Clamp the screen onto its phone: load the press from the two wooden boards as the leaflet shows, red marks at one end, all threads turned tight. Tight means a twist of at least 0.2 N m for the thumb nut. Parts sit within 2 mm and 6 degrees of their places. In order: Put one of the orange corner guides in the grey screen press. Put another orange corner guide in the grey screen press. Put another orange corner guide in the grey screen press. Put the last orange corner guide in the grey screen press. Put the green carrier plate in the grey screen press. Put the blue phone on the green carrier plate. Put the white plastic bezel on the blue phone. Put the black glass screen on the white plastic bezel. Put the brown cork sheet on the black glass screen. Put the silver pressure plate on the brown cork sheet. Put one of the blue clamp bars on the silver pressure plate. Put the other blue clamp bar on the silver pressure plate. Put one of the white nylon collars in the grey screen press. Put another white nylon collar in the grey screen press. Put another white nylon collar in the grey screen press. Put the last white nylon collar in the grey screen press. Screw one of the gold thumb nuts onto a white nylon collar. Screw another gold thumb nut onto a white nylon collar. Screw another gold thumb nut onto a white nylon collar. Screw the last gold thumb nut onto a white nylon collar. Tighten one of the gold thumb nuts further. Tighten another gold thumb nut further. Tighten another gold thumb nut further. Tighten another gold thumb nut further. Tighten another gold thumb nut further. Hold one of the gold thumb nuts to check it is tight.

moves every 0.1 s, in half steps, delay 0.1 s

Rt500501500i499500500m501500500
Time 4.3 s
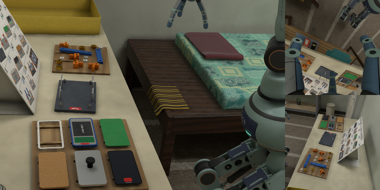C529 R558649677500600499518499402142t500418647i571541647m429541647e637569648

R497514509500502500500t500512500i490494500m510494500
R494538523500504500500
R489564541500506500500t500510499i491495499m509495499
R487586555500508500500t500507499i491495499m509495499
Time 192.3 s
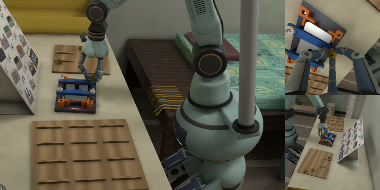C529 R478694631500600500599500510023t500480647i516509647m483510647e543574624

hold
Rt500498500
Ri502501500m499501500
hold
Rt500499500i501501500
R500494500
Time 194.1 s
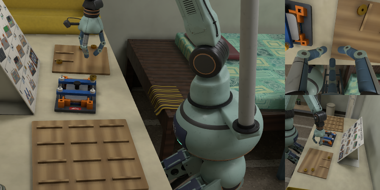C529 R469687671500600500519500598032t500475647i521512647m479512647e533579636

R478514602501404502500
R478514602501404502500
R478514599503408501500
R478514602502406499500
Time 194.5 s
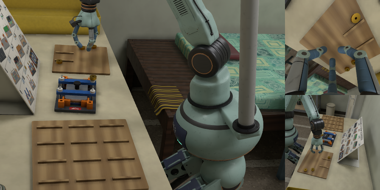C529 R464690693500600499450501586032t500475647i521512647m479512647e525586648

R478514599502408499500
R477516598501406502500
R480520581501422502500
R487524562503442501500
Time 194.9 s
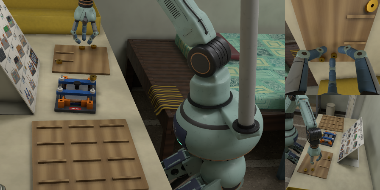C529 R459693715500600499405501533032t500475647i521512647m479512647e518597662

R494516533503468501500
hold
hold
hold
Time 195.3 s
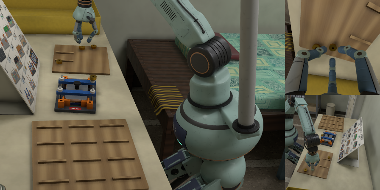C529 R457697724500600500400500506032t500475647i521512647m479512647e516603668

R497512499500500500500
R497524499
R498530501
R500530500
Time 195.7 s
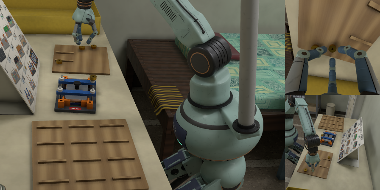C529 R457699724500600500400500506032t500475647i521512647m479512647e515604668

R500528500
R500524500
R500514500
hold
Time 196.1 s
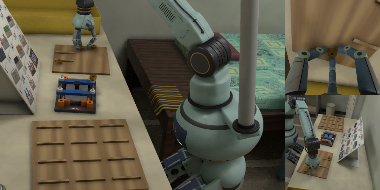C529 R457705724500600500400500506032t500475647i521512647m479512647e514606669

hold
Rt500506500i496498500m504498500
hold
Rt500506500i496497500m504498500
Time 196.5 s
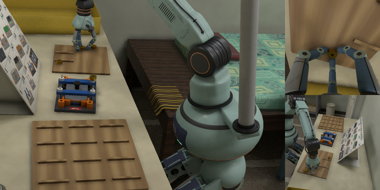C529 R457706724500600500400500506028t500478647i519511647m481511647e513607669

Rt500506500i496497500m504497500
Rt500501500i496497500m502499500
Rt500502499i499499499
Rt500506497i495497497m506496497
Rt500509496i491495495m510494495
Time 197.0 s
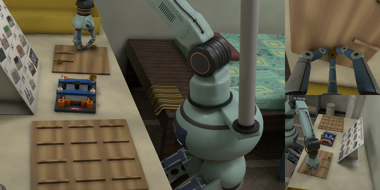C529 R457706724500600500400500506022t500481647i516509647m483510647e513606669

Rt500511495i489494494m512493493
Rt500510496
Rt500509496m511492494
Ri489495495
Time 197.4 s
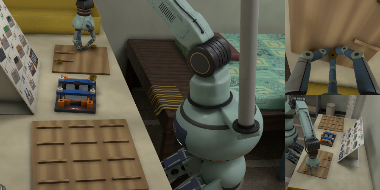C529 R457706724500600500400500506019t500483647i516508646m484510646e513607669

R500484500
R499456498500498500500
R499442488500490500500
R499446474500476500500
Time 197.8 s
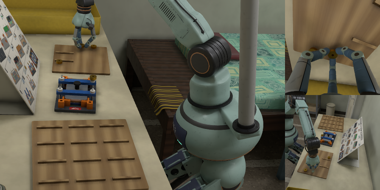C529 R457701724500600500400500505019t500483647i515509646m484510646e514605668

R497460449500456500500
R494474424499434498500
R491482405499418498500
R492486399500414500500
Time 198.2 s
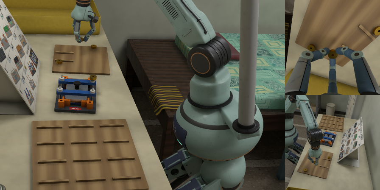C529 R456692713500600500404500472019t500483647i515509646m484510646e517597660

R492486396500412500500
R492486399499412498500
R492486399499412498500
R492488399499412498500
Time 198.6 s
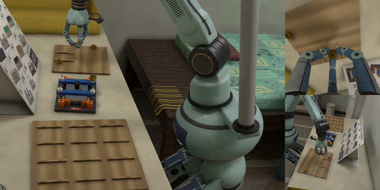C529 R454689690500600500442500418019t500483647i515509646m484510646e520590648

R494488398499410498500
R494488398500410500500
R492488396500410500500
R492490396499410498500
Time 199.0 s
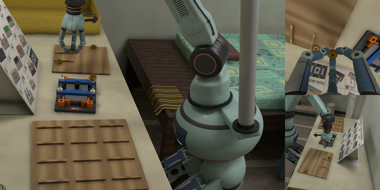C529 R452687668500600501507501400019t500483647i515509646m484510646e524585638

R492494399499412498500
R492496396497412499500
R493498401497414499500
R493502411500422500500
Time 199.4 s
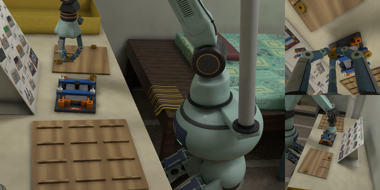C529 R451685645500600500569500427019t500483647i515509646m484510646e526583629

R495514428500438500500i489496495
R498530458498462501500
R498530479497480499500
R498514494
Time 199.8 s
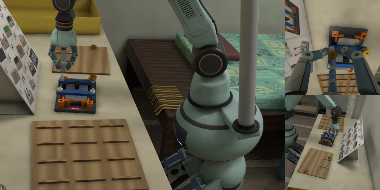C529 R450688629500600501594500466019t500483647i515509646m484510646e525583625

hold
hold
R499502503500498500500
R498502501500494500500
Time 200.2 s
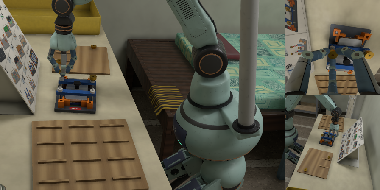C529 R449690629500600500595500469019t500483647i515509646m484510646e524584625

R498502501
R500504500
R500508500
R500510500
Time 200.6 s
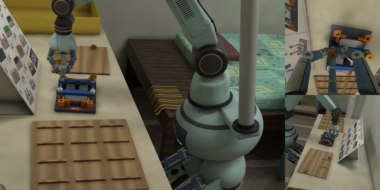C529 R449691629500600500596499472019t500483647i515509646m484510646e524584625

R500510500
R500510500
hold
hold
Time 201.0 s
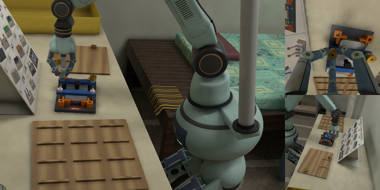C529 R449693629500600500596500471019t500483647i515509646m484509646e523585625

hold
R502502499500516500500
R503502498500536500500
R503502498500568500500
R502502499500598500500
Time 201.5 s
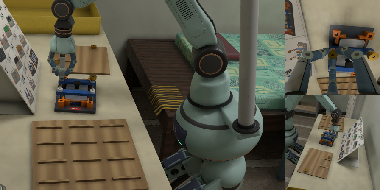C529 R449693629500600500591500459019t500483647i515508646m484509646e523585625

R501502497500614500500
R501502497500616500500
R501502497500616500500
R499502498500616500500
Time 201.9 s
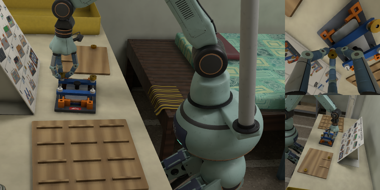C529 R449693629500600500534500406019t500483647i515508646m484509646e523585625

R499502498498618501500
R499502498498616501500
R499502498500618500500
R499502498500618500500
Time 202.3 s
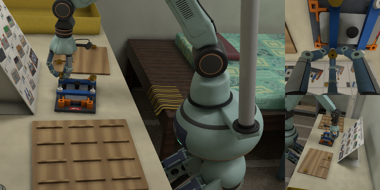C529 R450693629500600500451500413019t500483647i515508646m484509646e523585625

R498502501498618501500
R498502501498616501500
R498500501500616500500
R498502501500616500500
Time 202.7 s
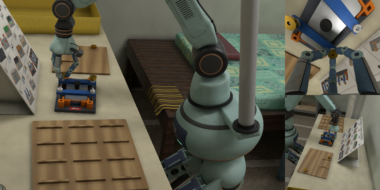C529 R450693628500600500401500483019t500483647i516508646m484510646e523585625

R498502501498618501500i489497495
R498502501498616501500
R499502503500616500500
R499502503500616500500
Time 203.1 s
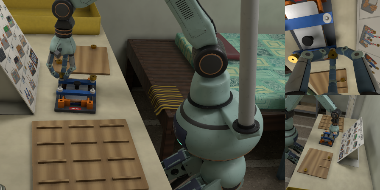C529 R449693628500600500424500565019t500483647i516508646m484510646e523585625

R501502502500618500500
R501502502500616500500
R501502502500616500500
R501502502501618502500i488498495m510491494
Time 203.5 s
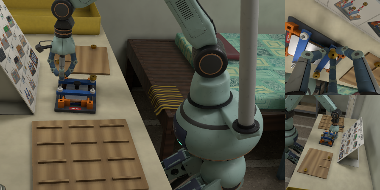C529 R449694628501600500500500600019t500483647i516508646m485510646e523585625

R501502502501616502500
R501500502500618500500
R503502501500616500500
R503502501500610500500
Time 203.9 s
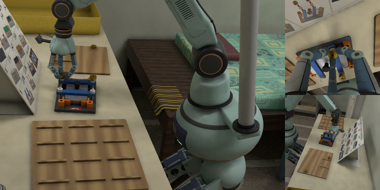C529 R449693629500600500577500564019t500483647i516509646m484509646e523585625

R503500501500566500500
hold
R502502499500504500500
hold
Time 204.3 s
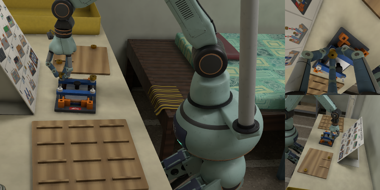C529 R449694629500600500599500517019t500483647i515509646m484509646e523585625

Rt500507497i491498497m508494496
R502502499500492500500t500502499i497499499m503498499
R502502499500478500500t500499500i501501500m499500500
R502502499499440498500t500497500i503502500m497502500
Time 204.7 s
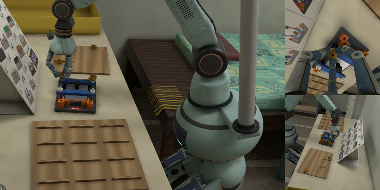C529 R449694629500600500598500521021t500482647i516509646m484509646e523585625

R502502499501402497500t500496500i504503500m496503500
R500500500502388499500t500494499i505503500m496503500
R500498500500384500500t500496499i503502500
R500500500500384500500t500498500
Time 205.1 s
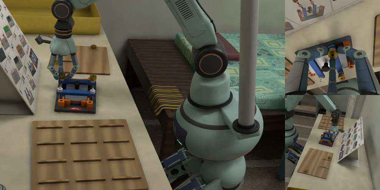C529 R449694628501600500560499580031t500476646i520512646m480512646e523585625

R500500500500384500500
R500500500500384500500
R500500500500382500500
R500500500500382500500
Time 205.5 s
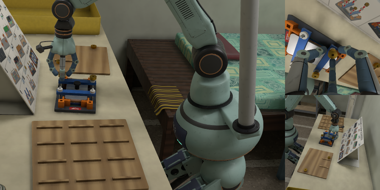C529 R449694628500600500476500597033t500475647i521512646m479512646e523585625

R500500500500382500500
R498500501502386499500
R498500501502386499500
R500500500500386500500
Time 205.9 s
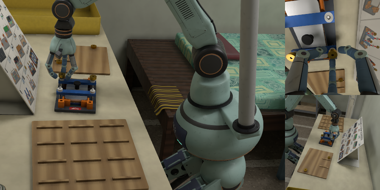C529 R449694629500600500409500542033t500475647i521512646m479512646e523585625

R500500500500384500500
R500500500502382499500
R500500500502384499500
R500500500500384500500
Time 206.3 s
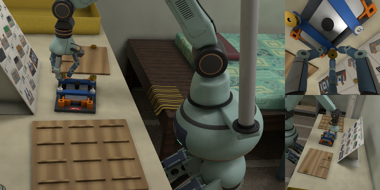C529 R449694629500600500410500456033t500475647i521512646m479512646e523585625

R500500500500386500500
R500500500502382499500
R500500500502382499500
R500500500502382499500
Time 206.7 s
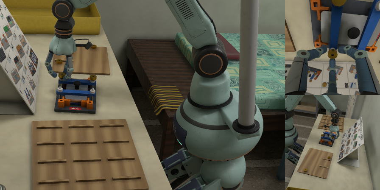C529 R449694629500600500476500403033t500475647i521512646m479512646e523585625

R500500500500382500500
R500500500500384500500
R500500500502384499500
R500500500502384499500
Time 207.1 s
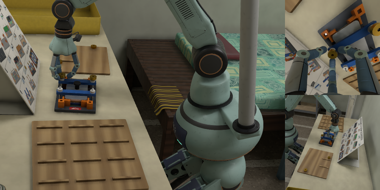C529 R449694629500600500560500420033t500475647i521512646m479512646e523585625

R500500500500392500500
R500500500500432500500
R502500499500476500500
hold
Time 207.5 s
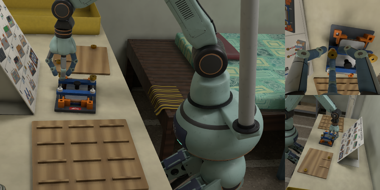C529 R449694629500600500596500471033t500475647i521512646m479512646e523585625

R500500500
Rt500505500i497498500m504498500
R500500500500502500500
R500500500500506500500t500505500
R500500500500512500500t500505500i497498500m504498500
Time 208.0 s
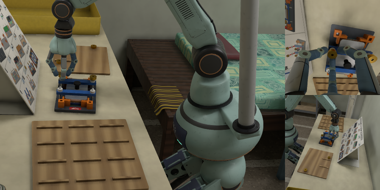C529 R449694628500600500596500471027t500479647i519511646m481511646e523585625

R500500500500522500500t500503500i497498500m504498500
R500500500500558500500t500500499i497498500m504498500
R501500502500596500500t500499499i496498500m499500500
R501500502500612500500t500505498i497499499m503497498
